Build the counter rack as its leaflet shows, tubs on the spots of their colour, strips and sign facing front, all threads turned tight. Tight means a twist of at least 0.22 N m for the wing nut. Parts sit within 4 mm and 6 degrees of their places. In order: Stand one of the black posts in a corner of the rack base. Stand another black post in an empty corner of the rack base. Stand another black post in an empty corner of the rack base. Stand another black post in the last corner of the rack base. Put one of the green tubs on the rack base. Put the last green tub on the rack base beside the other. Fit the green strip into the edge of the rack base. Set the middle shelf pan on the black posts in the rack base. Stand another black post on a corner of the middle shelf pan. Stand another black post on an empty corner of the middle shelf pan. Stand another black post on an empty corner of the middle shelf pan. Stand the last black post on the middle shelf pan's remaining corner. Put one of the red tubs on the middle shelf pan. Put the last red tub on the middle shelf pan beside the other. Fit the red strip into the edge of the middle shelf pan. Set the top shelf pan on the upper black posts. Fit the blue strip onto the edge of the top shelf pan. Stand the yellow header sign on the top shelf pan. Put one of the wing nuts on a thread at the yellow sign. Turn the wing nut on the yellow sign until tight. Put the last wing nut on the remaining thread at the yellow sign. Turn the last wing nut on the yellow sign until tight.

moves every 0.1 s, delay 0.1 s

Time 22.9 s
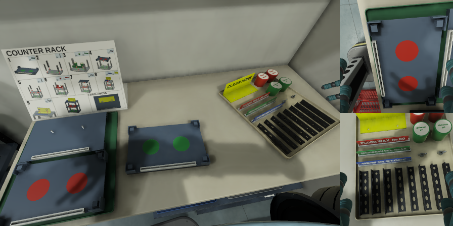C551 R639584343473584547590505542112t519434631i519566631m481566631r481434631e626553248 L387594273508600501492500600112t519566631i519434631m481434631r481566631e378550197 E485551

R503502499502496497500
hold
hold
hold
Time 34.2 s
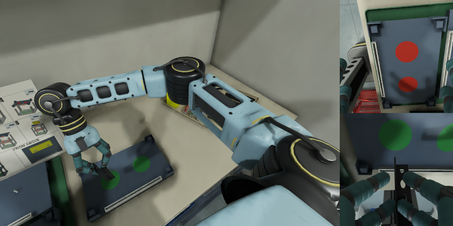C546 R446611296528588462584497554014t519485631i519515631m481507628r481493628e504557325 L380596221507600504452500587112t519566631i519434631m481434631r481566631e404553148 E461546

R474518457487504493500
R485520474
R494517488
hold
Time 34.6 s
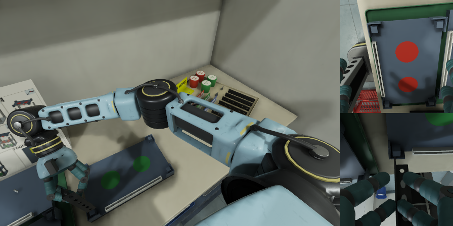C546 R438615283534579449586496552014t519485631i519515631m481507628r481493628e496562316 L380596221507600504452500587112t519566631i519434631m481434631r481566631e404553148 E461546

hold
R501501500
hold
hold
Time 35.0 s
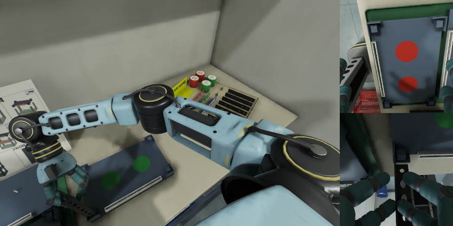C546 R437618282533579449586497551014t519485631i519515631m481507628r481493628e495564315 L380596221508600504452500588112t519566631i519434631m481434631r481566631e404553148 E461546

hold
hold
R502499500499500500500
R503499500
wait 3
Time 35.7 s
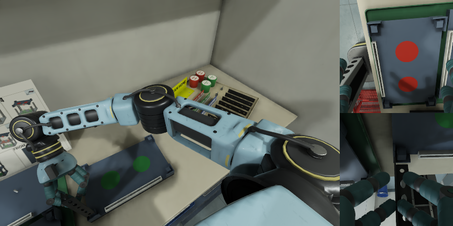C546 R437618282533579448586497551014t519485631i519515631m481507628r481493628e495564315 L380596221508600504452500588112t519566631i519434631m481434631r481566631e404553148 E461546

hold
R503501500
R503503500499500499500
R504505501
R503507501
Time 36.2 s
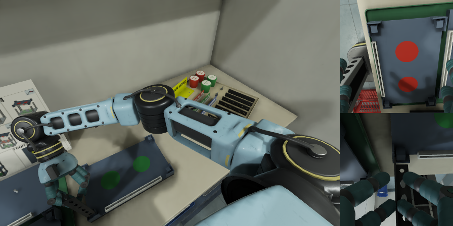C546 R437618282534578448586497551014t519485631i519515631m481507628r481493628e495564315 L380596221508600504452500588112t519566631i519434631m481434631r481566631e404553148 E461546

R503507500
R502507500
R502507499
R502507500
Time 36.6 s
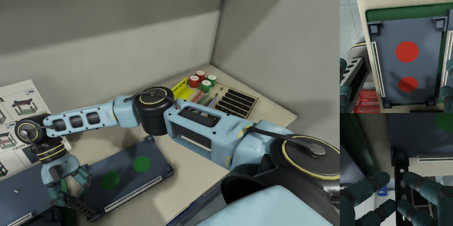C546 R438621282534578447586497551014t519485631i519515631m481507628r481493628e495566315 L380596221508600504452500588112t519566631i519434631m481434631r481566631e404553148 E461546

R502507500
R502507500
R501507500
R501507499
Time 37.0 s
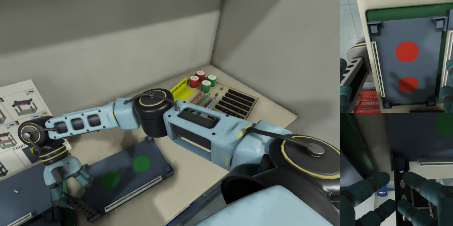C546 R438623282534578447586497551014t519485631i519515631m481507628r481493628e495567314 L380596221508600504452500587112t519566631i519434631m481434631r481566631e404553148 E461546

R502507499
R502507499
hold
hold
